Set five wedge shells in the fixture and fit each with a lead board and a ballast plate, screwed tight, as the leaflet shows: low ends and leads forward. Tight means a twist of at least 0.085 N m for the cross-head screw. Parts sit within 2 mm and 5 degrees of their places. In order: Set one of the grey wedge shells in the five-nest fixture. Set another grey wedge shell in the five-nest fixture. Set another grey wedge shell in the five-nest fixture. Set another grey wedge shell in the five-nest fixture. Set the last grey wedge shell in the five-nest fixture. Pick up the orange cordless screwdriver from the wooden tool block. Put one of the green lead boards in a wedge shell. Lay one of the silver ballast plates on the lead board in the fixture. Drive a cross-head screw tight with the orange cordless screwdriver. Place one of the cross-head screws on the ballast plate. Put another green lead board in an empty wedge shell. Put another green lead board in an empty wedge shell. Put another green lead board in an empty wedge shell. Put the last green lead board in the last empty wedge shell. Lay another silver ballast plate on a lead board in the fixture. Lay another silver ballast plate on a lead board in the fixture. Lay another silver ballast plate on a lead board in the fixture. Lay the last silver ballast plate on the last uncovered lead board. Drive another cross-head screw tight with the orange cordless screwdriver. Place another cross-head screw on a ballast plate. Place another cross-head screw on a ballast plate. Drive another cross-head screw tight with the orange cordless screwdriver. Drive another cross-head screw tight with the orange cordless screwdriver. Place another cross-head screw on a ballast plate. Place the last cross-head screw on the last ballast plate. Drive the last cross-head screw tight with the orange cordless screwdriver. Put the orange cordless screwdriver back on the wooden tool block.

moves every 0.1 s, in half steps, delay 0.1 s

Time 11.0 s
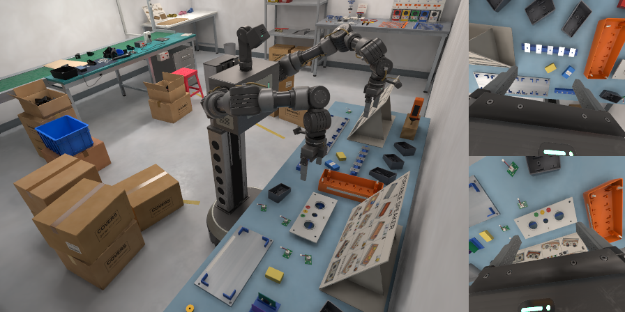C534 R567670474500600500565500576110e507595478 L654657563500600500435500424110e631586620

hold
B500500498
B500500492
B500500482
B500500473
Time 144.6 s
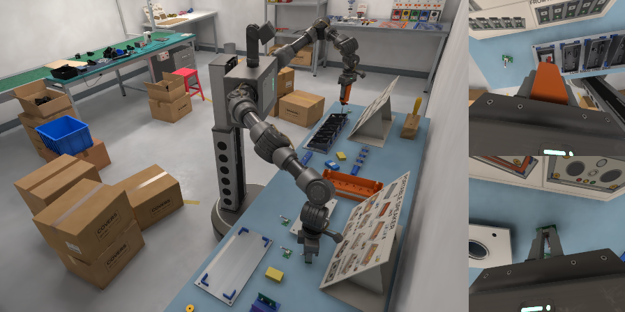C534 R557721416500600499481499402012e529636470 L660682666500600500419500442042e629595716

R501400512 L500498502500482498500
R510410541500502500500 L500488502500488498500
R521434577500504500500 L500474500500494500500
R527466602500506500500 L500454500
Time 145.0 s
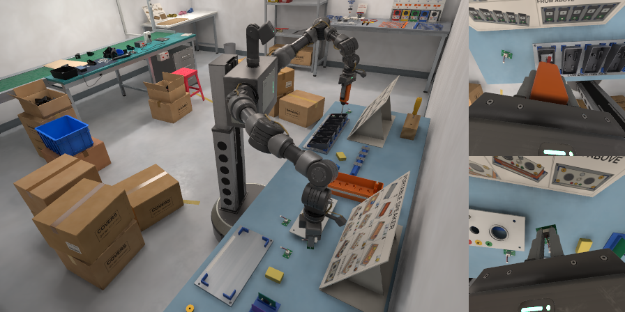C534 R558705421500600499480499402012e524624469 L661681666501600500425500434042e629595717

R532486614502506500500 L498440499
R533498619502506500500e468486497 L498438499
R534500621502506500500e482484500 L500446500
R534500623502506500500e494488501 L500466500
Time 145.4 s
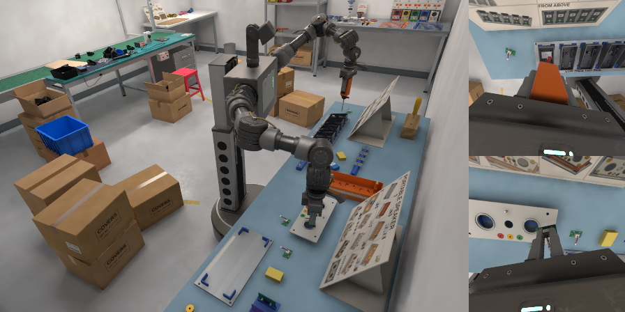C534 R565701442500600498476498403012e512620468 L660670666500600500425500434042e626590716

R534500623502508500500e509494502
R536500623502508500500e524480506 L500496500
R536500621502508500500e533476508
R534500621502506500500e542478510
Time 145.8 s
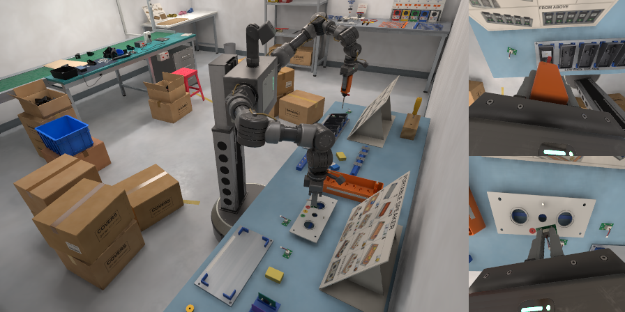C534 R571701465500600498472498404012e512617468 L660667666500600500425500434042e625588716

R532500624504506499500
R532500624504506501500
R534500623502508501500
R536500623502508501500
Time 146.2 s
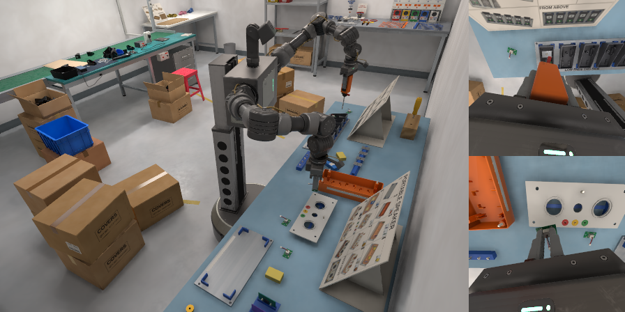C534 R578701488500600498468499405012e521614470 L660668666500600500425500434042e625588716

R534502623502506500500e587482534
R534502623502506500500
R532502624502506500500
R532502622502506501500
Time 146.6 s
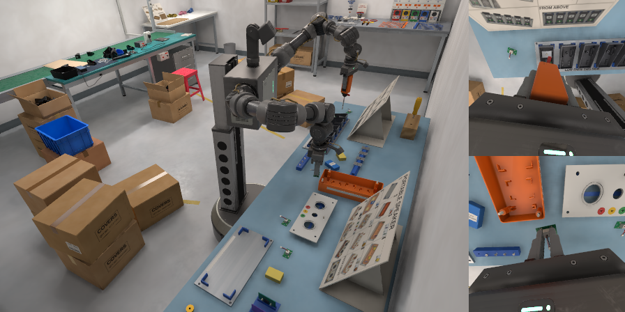C534 R584701512500600498463499407012e537610477 L660668666500600500425500434042e625588716

R534502621502506500500
R534502621500506500500e600488572
R534502623502508500500e596488580
R532502622
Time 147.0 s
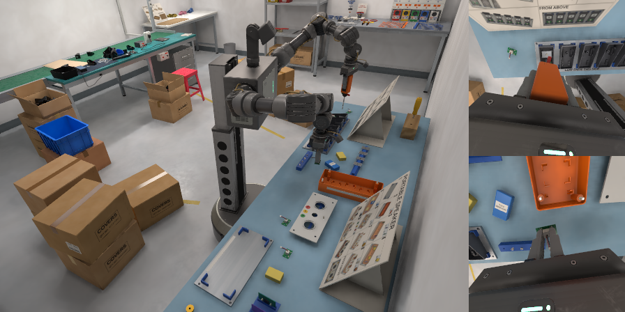C534 R591701535500600498460499409012e556609488 L660668666500600500425500434042e625588716

R533502619502506500500
R533502619500506500500
R533504619500508500500
R533504619500506500500
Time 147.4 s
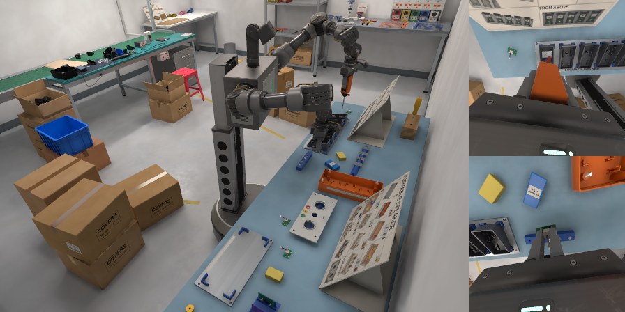C534 R598702558500600499455499410012e574608505 L660668666500600500425500434042e625588716

R533504619502506500500e559502605
R533502618501506498500
R533502618501506498500
R533504619500506498500
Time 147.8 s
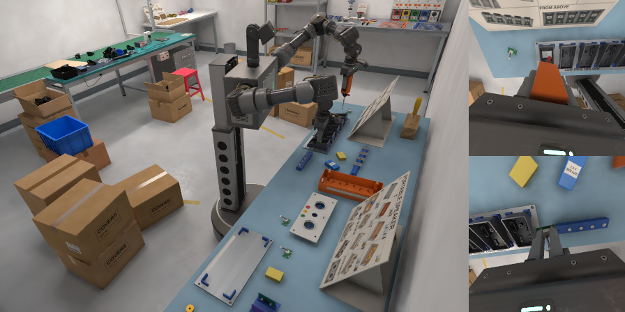C534 R604702581500600499452499413012e586609526 L660668666500600500425500434042e625588716

R533504619500508500500
R531504620
R531506618502506500500
R528522604500506498500
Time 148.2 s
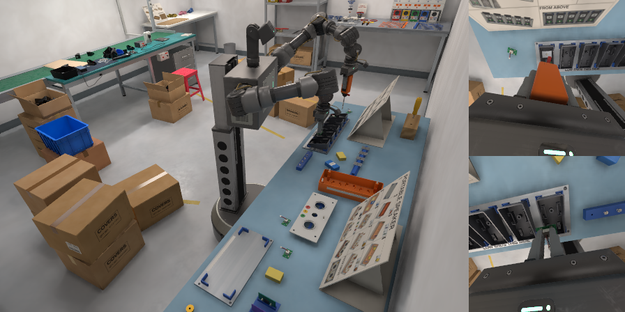C534 R611703604499600499448499415012e593612548 L660668666500600500425500434042e625588716

R524538583500506498500
R514550548
R507550519
R502532500
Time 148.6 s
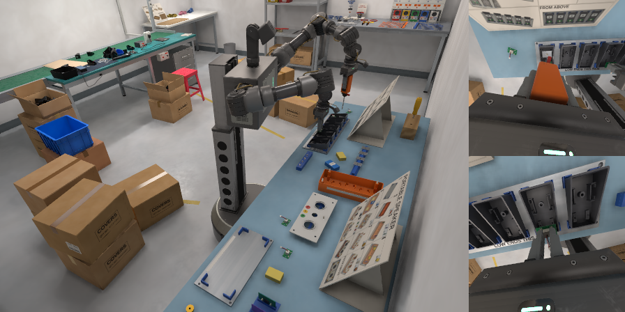C534 R615710619499600498445498416012e595618566 L660668666500600500425500434042e625588716

R499514496
hold
hold
hold
